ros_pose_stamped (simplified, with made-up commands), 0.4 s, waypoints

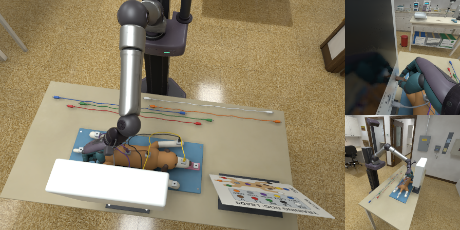R 779 -102 268, 58 -5 -81, -8 -100 1, 0, tips 13 38 123, 16 59 126, 7 45 63, -11 43 56, -22 42 51. Base. Camera 920 159 1079, -44 0 -90, -12 99 5
pose: {position: {x: 0.7789, y: -0.1024, z: 0.2677}, orientation: {x: 0.951, y: -0.039, z: 0.307, w: 0.016}}
gripper: {position: 0.0000}
thumb: {thumb_x: 0.0128, thumb_y: 0.0380, thumb_z: 0.1229}
index: {index_x: 0.0157, index_y: 0.0588, index_z: 0.1257}
middle: {middle_x: 0.0066, middle_y: 0.0452, middle_z: 0.0629}
ring: {ring_x: -0.0106, ring_y: 0.0426, ring_z: 0.0562}
little: {little_x: -0.0221, little_y: 0.0419, little_z: 0.0512}
base: {forward: 0.0000, left: 0.0000, turn_left: 0.000}

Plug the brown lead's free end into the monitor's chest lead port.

pose: {position: {x: 0.7810, y: -0.1027, z: 0.2674}, orientation: {x: 0.950, y: -0.035, z: 0.309, w: 0.012}}
thumb: {thumb_x: 0.0188, thumb_y: 0.0685, thumb_z: 0.1072}
index: {index_x: 0.0228, index_y: 0.0239, index_z: 0.1064}
middle: {middle_x: 0.0066, middle_y: 0.0456, middle_z: 0.0624}
ring: {ring_x: -0.0108, ring_y: 0.0427, ring_z: 0.0558}
little: {little_x: -0.0215, little_y: 0.0411, little_z: 0.0513}
base: {forward: 0.0001, left: 0.0001, turn_left: 0.001}
